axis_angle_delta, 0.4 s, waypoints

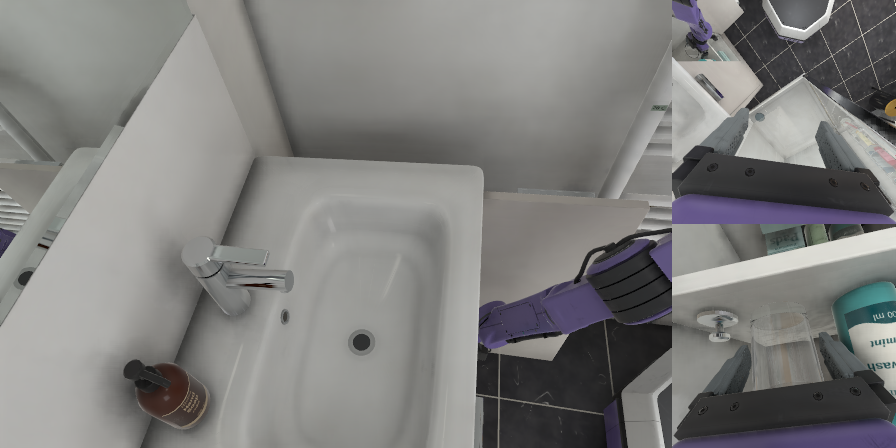R 477 -583 429, 58 -58 -57, 71 71 0, 93. L 502 -15 1110, 0 0 -100, 0 100 0, 94. Camera 704 -252 1441, -21 -55 -81, -83 54 -15

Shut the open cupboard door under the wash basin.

right position: -0.6 0.6 0.1; gripper: 9.4
left position: 0.0 0.0 0.0
